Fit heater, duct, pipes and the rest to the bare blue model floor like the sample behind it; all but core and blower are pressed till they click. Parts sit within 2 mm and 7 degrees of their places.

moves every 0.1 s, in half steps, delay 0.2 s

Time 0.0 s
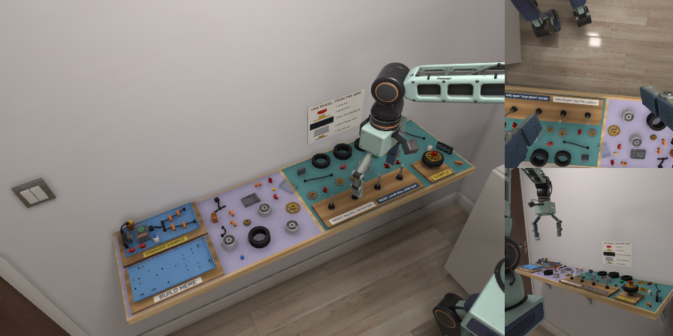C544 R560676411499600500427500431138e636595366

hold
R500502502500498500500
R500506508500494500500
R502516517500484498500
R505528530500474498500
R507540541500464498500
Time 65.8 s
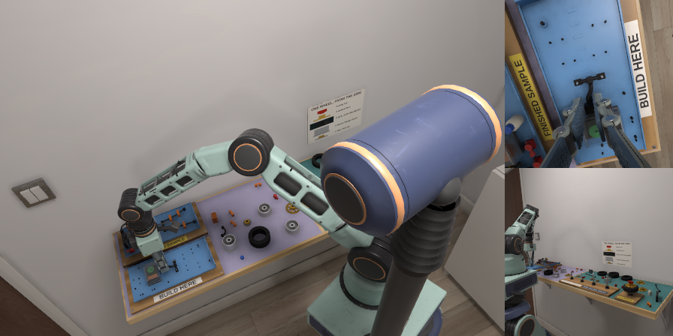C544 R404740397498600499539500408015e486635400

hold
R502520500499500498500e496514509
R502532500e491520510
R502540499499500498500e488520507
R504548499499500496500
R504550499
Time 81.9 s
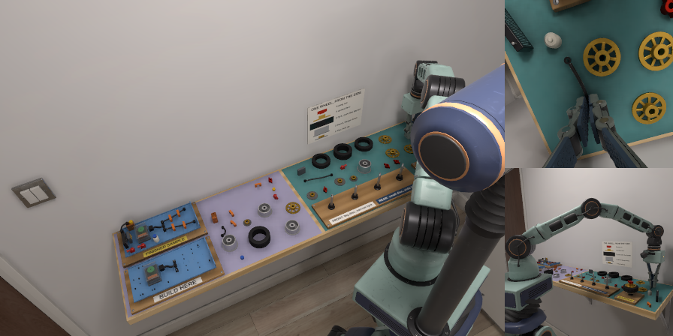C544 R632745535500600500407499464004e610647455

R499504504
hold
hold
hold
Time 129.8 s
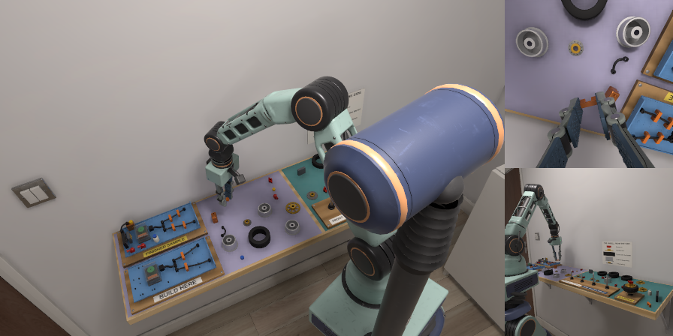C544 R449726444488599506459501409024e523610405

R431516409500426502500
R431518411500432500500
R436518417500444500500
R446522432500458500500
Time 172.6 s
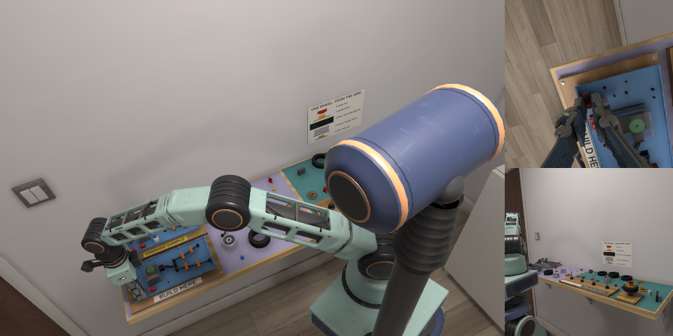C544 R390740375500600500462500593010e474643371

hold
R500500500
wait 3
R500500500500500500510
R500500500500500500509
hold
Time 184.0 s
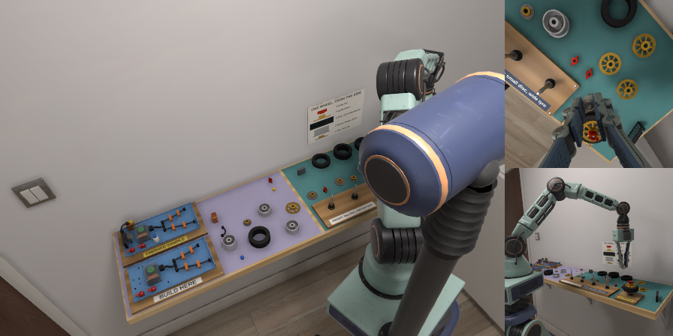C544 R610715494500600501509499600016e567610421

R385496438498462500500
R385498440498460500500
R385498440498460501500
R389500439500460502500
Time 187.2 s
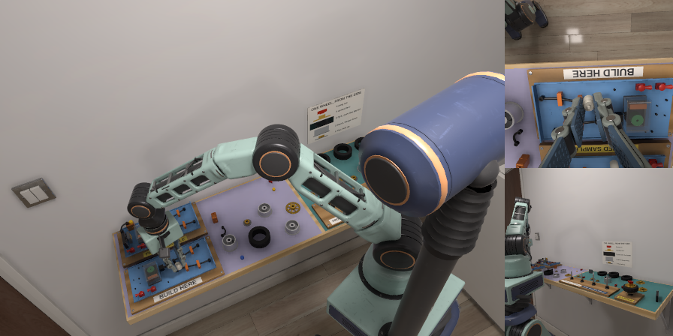C544 R415729387501600500421501439016e495630385

R490510498
hold
hold
hold
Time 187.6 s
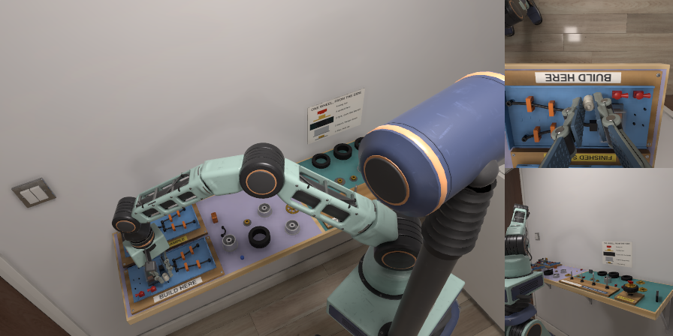C544 R409733384501600500421501438016e492634384

R498504501
R498510501
R498518501
R500522500
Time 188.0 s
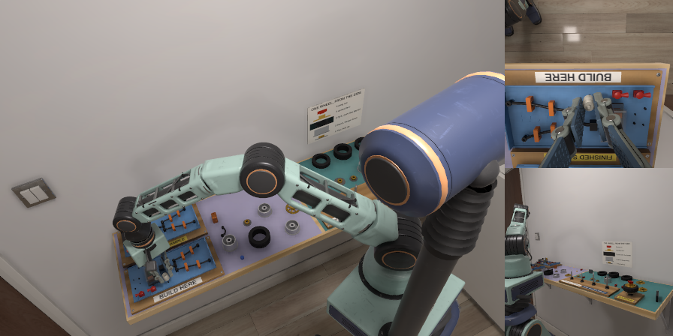C544 R409733384500600500421500439016e492634384

R500520500
R500514500
R500508500
R500506500
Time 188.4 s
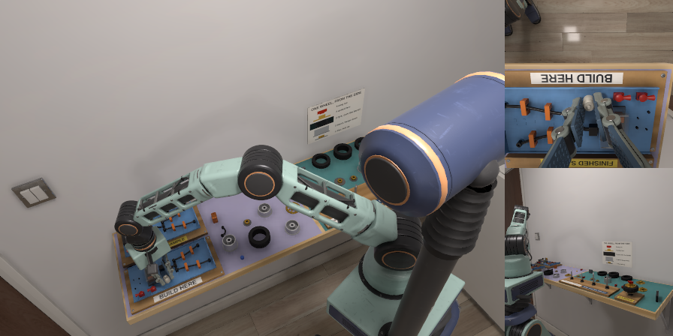C544 R409737385501600500421501438016e491636384

R504502499
hold
R501502502
R497502505
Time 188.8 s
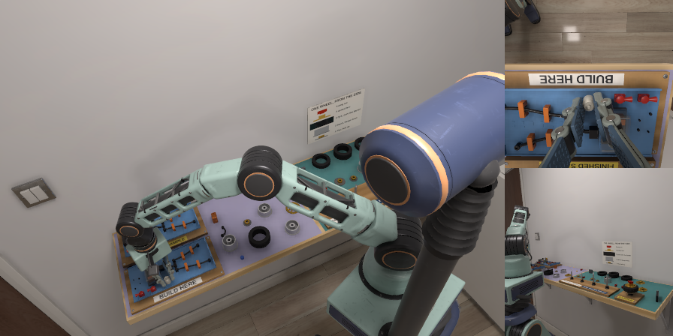C544 R409738384500600500421500438016e491635384

R496502501
R497500497
R500504498
R502508499
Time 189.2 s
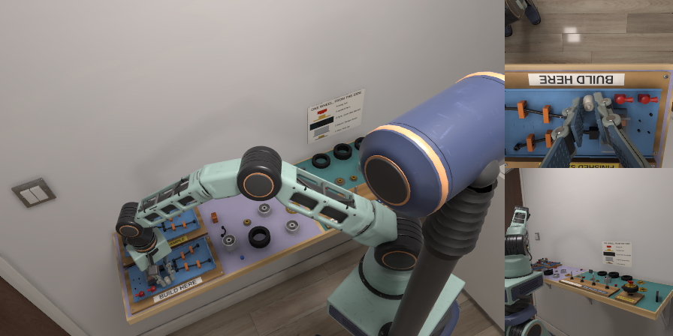C544 R409739384501600500421501439016e490636384

R502514500498500500500
R502520500499500498500
R502520500
R502518500
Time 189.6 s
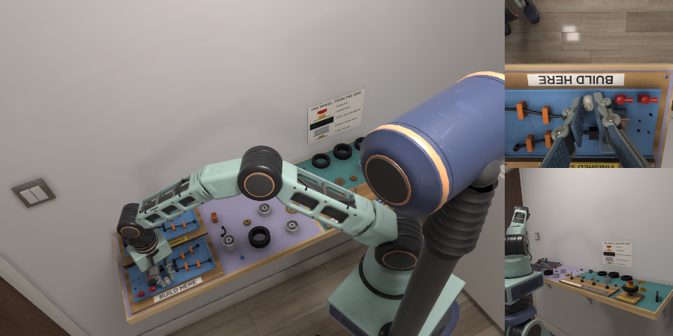C544 R409739384500600500421500439016e490636385

R500514500
R500508500
hold
hold
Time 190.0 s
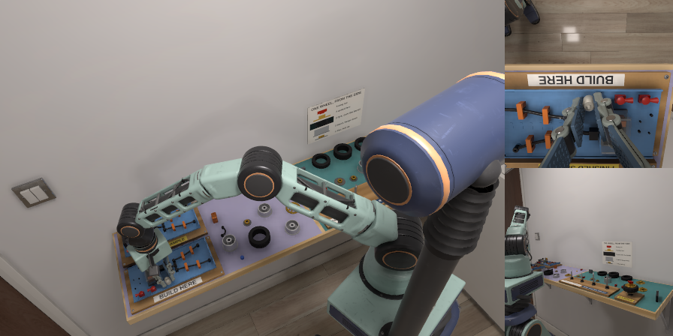C544 R409739384500600500421500439016e490636384

R498502500500500500500
hold
hold
hold
R500500500
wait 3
R500500500500500500510
R500500500500500500509
hold
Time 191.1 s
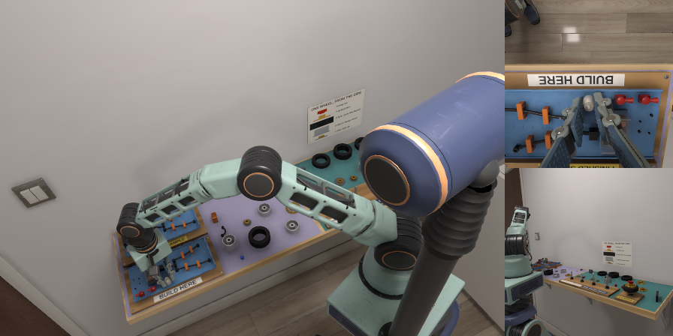C544 R409739384500600500421500439017e491636384

hold
R500496500
R500474500
R507450504
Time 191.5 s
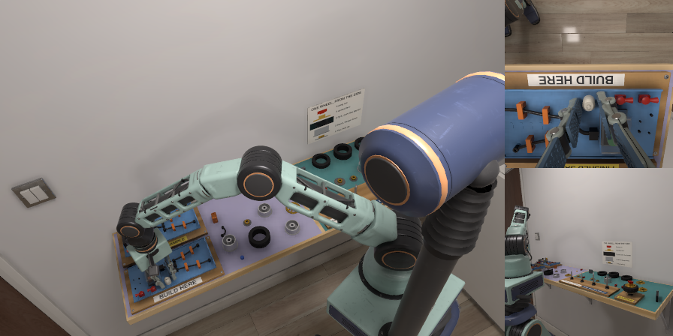C544 R409739384500600500421500439026e491636384

R541440518500504500500
R578450533500508500500
R606470546500514500500
R619490551500518498500
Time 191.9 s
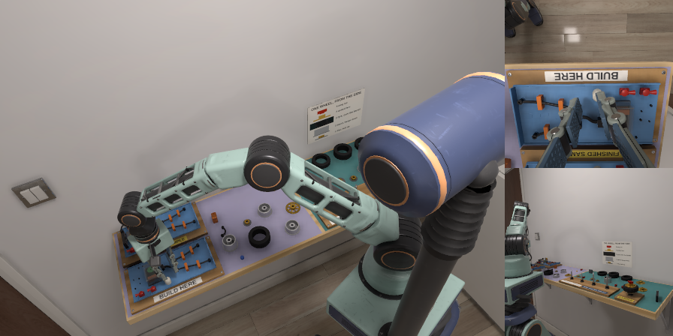C544 R417728388500600500419500441025e499625386

R621504552500518498500
R622510550499520498500
R622514550499518498500
R612520547500516498500
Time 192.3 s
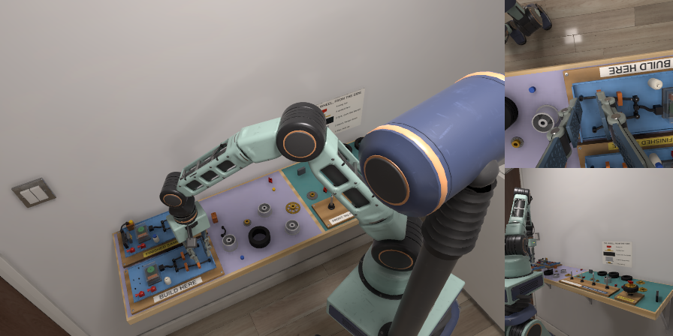C544 R443727399499600500412499453025e517610388

R586526537500510498500
R554524523500506498500
R526516510
hold
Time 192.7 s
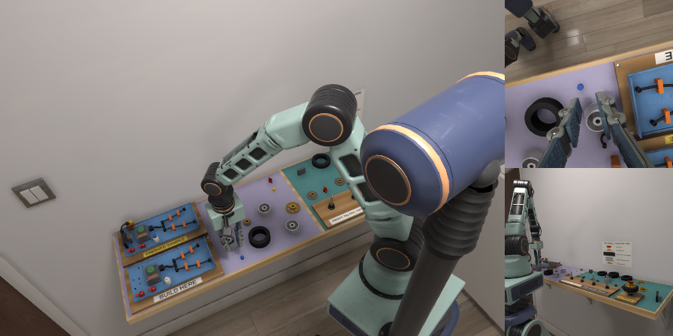C544 R462732408499600500408499460025e527605389

R500500500
hold
R499504498500500500497
R500516492
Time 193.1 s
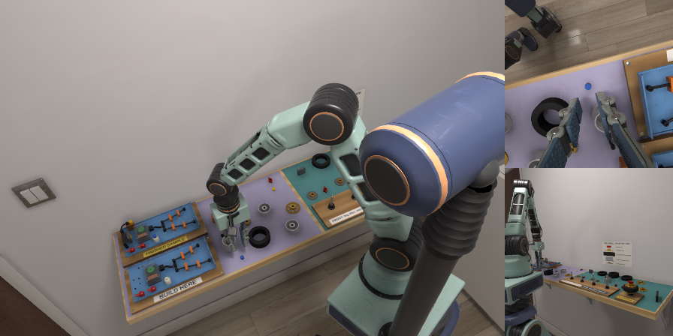C544 R463733408500600500408500461025e527605389

R503532486
R503544488
R504548493
R501540496
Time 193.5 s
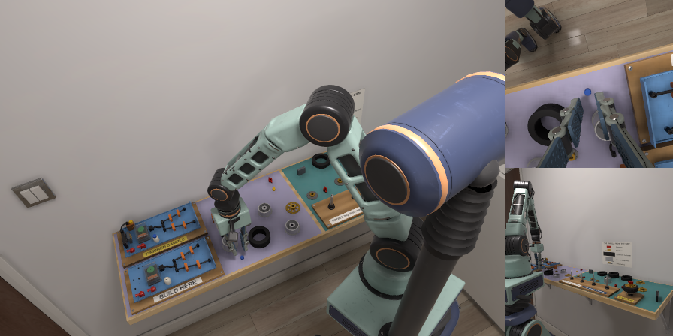C544 R464739406500600500408500461022e524607390

R500530498
R500514500
hold
hold
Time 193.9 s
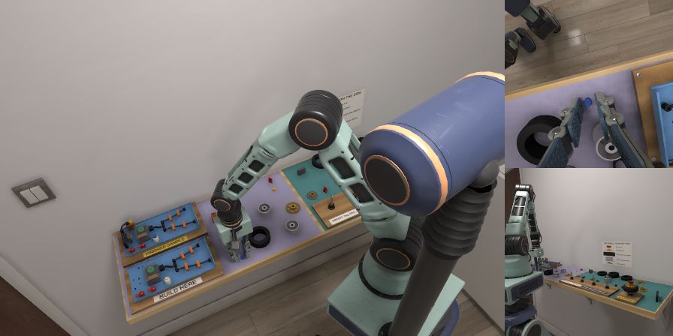C544 R464746405500600500408500461022e520609391

R500500500500500500478
hold
hold
hold
hold
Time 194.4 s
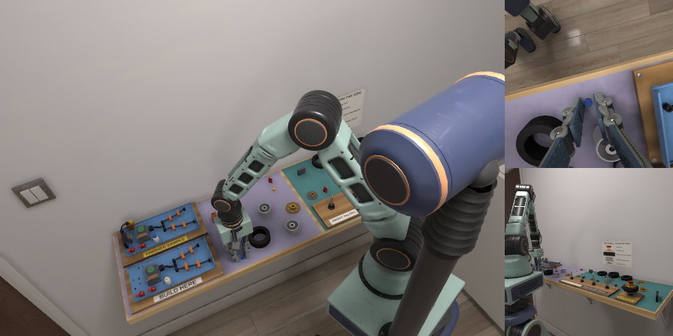C544 R464746405500600500408500461011e520609391

hold
R500494500
R500470500
R498442500
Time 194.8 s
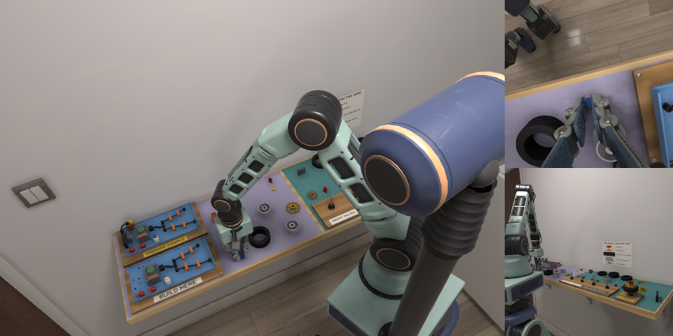C544 R464746405500600500408500461011e520609391

R490414498
R473406492500498498500
R434434476499492498500
R396472461498486500500
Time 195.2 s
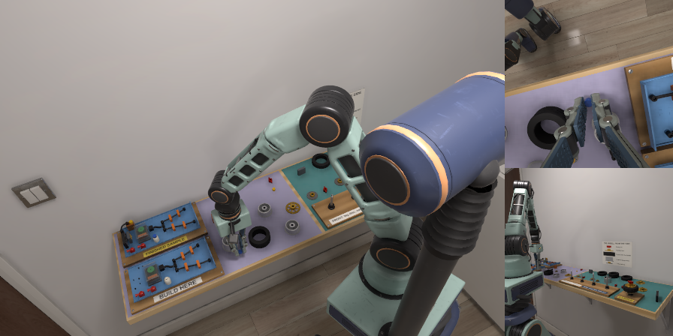C544 R463731405500600500408500461010e528604387

R381498455500484500500
R379506455500482500500
R379512455500480502500
R381518457500482502500
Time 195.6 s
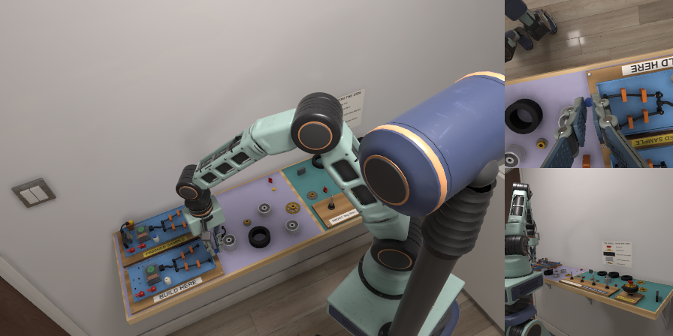C544 R441725397501600500413501451010e513613387

R390520459501484502500
R406522465501488504500
R432524475499492504500
R456524485500496502500
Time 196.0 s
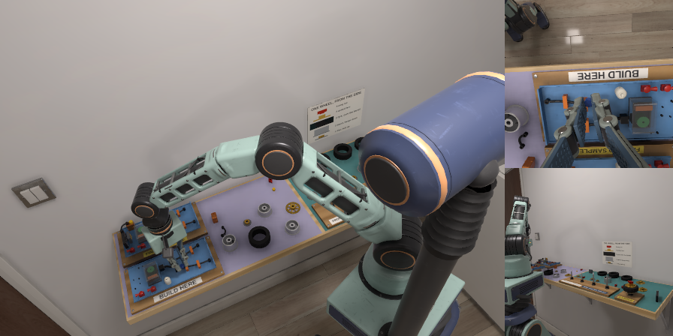C544 R417729387502600500420501441011e496628384

R479516493
hold
hold
hold
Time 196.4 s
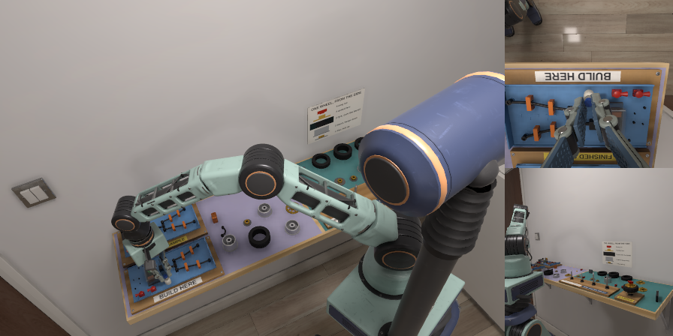C544 R409733384501600500421500439011e492634383

hold
hold
R500502500
R500504500
R500506500
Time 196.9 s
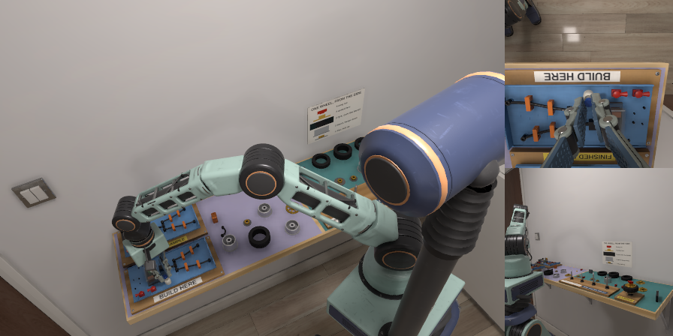C544 R409733384500600500421500439010e492634383

R500506500
R500506500
R500506500
R502504500e502500509
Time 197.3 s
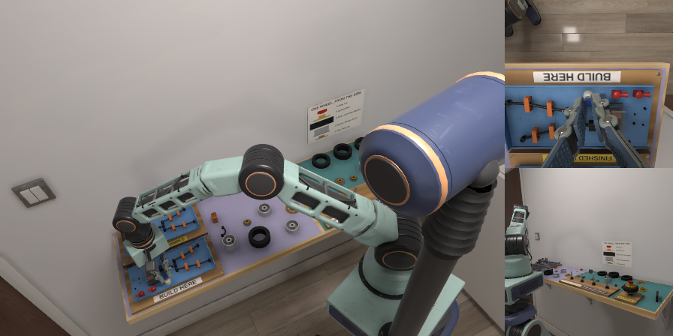C544 R409734384500600500421500439010e492634383

R504502501
R501502502
R497502503
R496502499
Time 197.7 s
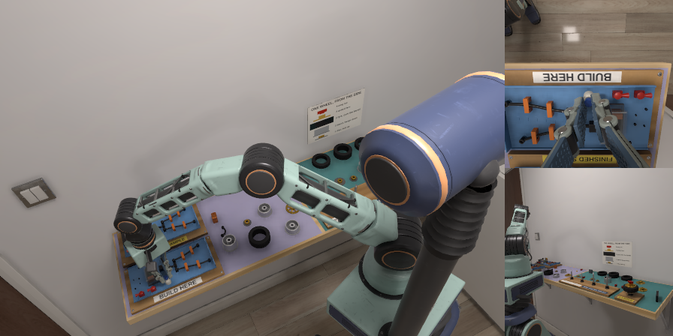C544 R409734385500600500421500439010e492634385

R497502495
R499504496
R502510499
R502514500
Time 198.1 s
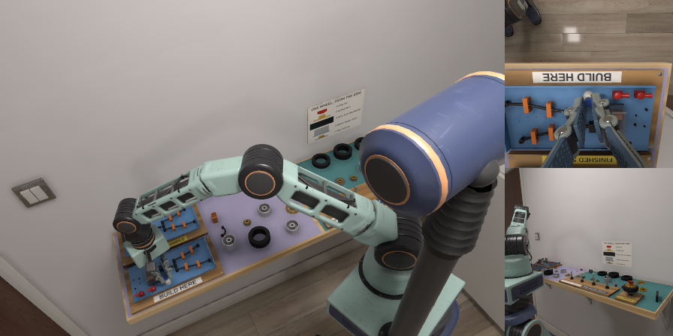C544 R409735385501600500421501439010e491635384

R502520500499500498500
hold
hold
R500512498
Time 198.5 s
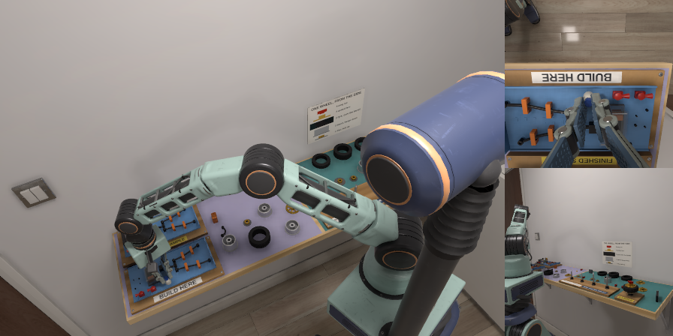C544 R409735385500600500421500439010e491635385

R500508500500500500500
hold
R500506500
hold
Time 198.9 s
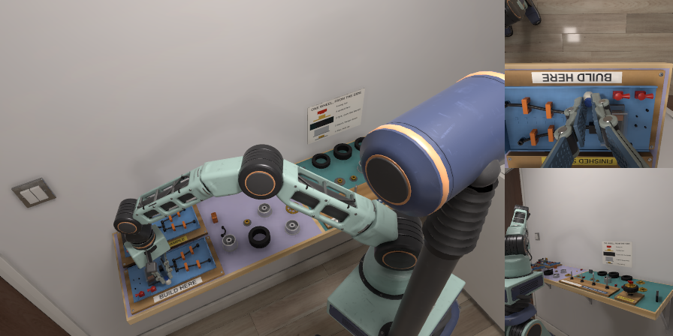C544 R409735385500600500421500439010e491635385

hold
R500500500
hold
hold
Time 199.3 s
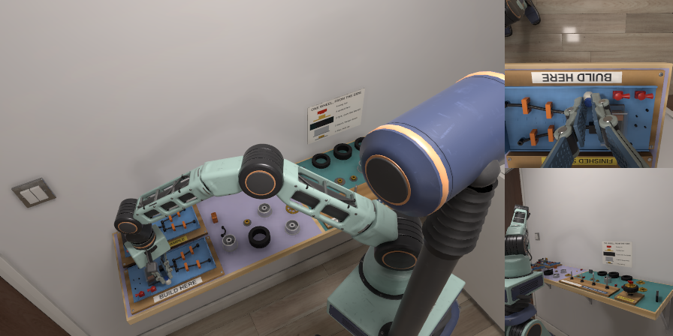C544 R409735385500600500421500439010e491635385

hold
R500500500500500500510
R500500500500500500509
hold
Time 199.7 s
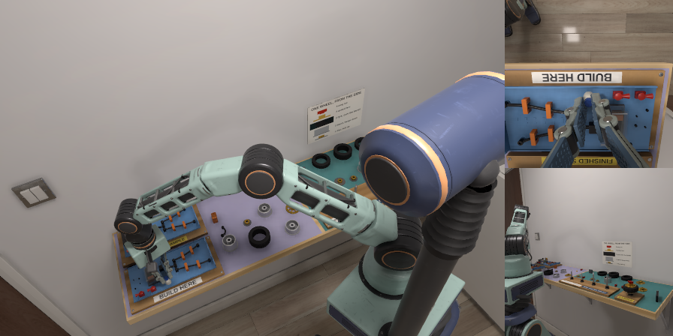C544 R409735385500600500421500439011e491635385

hold
R500492500
R503472503
R522460511
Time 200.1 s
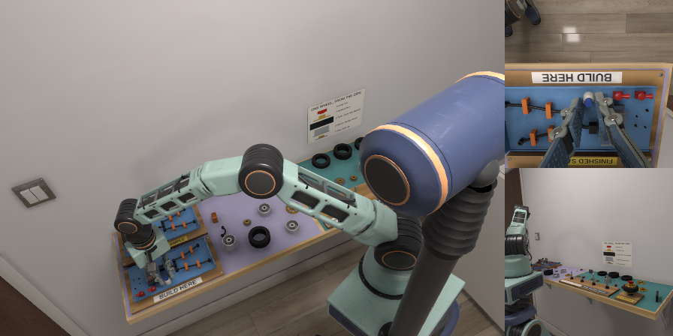C544 R409735385500600500421500439020e492635385

R564462532500504500500
R597472548500508500500
R614476556500510500500
R614482556500514498500
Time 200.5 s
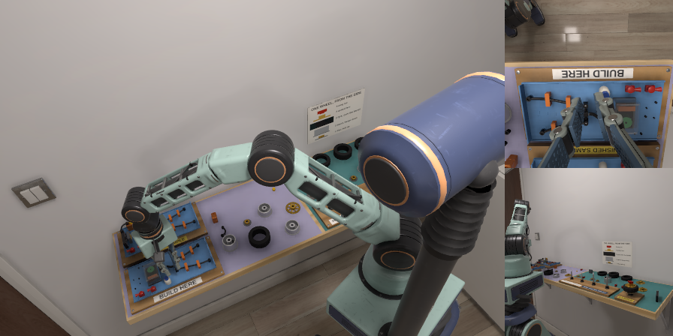C544 R421727391500600500419500441020e502622387

R614486558500516498500
R614488556499518498500
R616488559499518498500
R614488556499520498500
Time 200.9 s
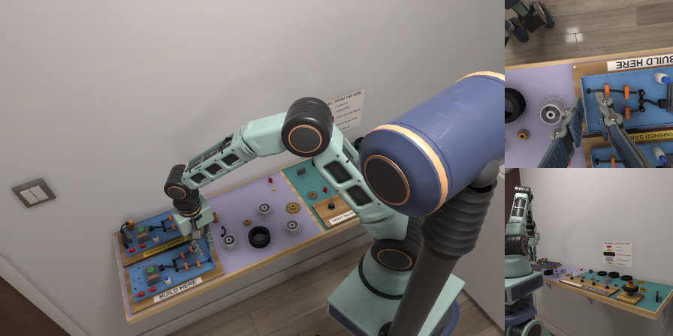C544 R446724404499600500413499451020e521608389

R614490556500520498500
R614490556500520498500
R614490558500522498500
R612490558500522498500
